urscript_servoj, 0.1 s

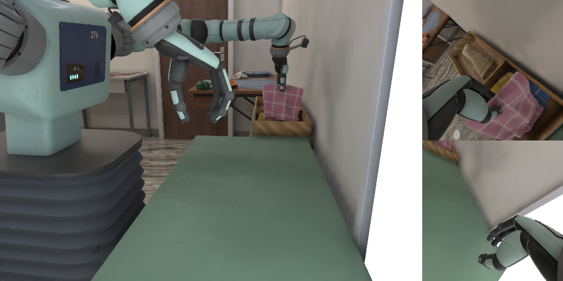R joints 68 100 -49 140 98 -66 62, 404 -236 203, 0 0 -100, 91 41 0, 26, tips 12 20 105, 18 59 105, 3 59 105. L joints 74 75 -59 73 115 -116 142, 559 460 144, 0 -38 -93, -1 -93 38, 0, tips 13 -35 103, 18 -47 105, 4 -47 104. Torso joints 223. Base. Camera 489 -668 297, -15 95 -29, 99 15 -1
servoj([1.1796, 1.7401, -0.8511, 2.4444, 1.7088, -1.1459, 1.0757]) # right
rq_move(172) # right
set_thumb([0.012, 0.020, 0.105]) # right
set_index([0.018, 0.059, 0.105]) # right
set_middle([0.003, 0.059, 0.105]) # right
servoj([1.2861, 1.3066, -1.0225, 1.2658, 2.0143, -2.0311, 2.4701]) # left
rq_move(255) # left
set_thumb([0.013, -0.035, 0.103]) # left
set_index([0.018, -0.047, 0.105]) # left
set_middle([0.004, -0.047, 0.104]) # left
set_torso([0.223])
set_base([0.000, 0.000, 0.0000])

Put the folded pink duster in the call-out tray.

set_thumb([0.013, 0.020, 0.105]) # right
servoj([1.2722, 1.3041, -1.0115, 1.2234, 2.0044, -2.0122, 2.4220]) # left
set_thumb([0.014, -0.046, 0.099]) # left
set_index([0.017, -0.040, 0.102]) # left
set_middle([0.004, -0.044, 0.103]) # left
set_base([0.000, 0.000, 0.0001])
